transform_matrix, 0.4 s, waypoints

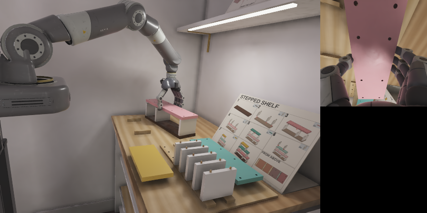R 734 247 137, 2 0 -100, 100 5 2, 103, tips 0 -66 176, 30 61 178, 0 61 178, -30 61 178. Base. Camera 122 -715 419, 48 84 -25, 88 -48 6
matrix: -0.048 0.999 0.018 0.734 0.999 0.048 0.002 0.247 0.001 0.018 -1.000 0.137; gripper: 0.103; thumb: 0.000 -0.066 0.176; index: 0.030 0.061 0.178; middle: 0.000 0.061 0.178; ring: -0.030 0.061 0.178
base: 0.000 0.000 0.000

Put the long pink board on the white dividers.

matrix: -0.049 0.999 0.019 0.733 0.999 0.049 0.002 0.247 0.001 0.020 -1.000 0.131; gripper: 0.089; thumb: 0.000 -0.057 0.176; index: 0.030 0.055 0.178; middle: 0.000 0.056 0.178; ring: -0.030 0.057 0.178
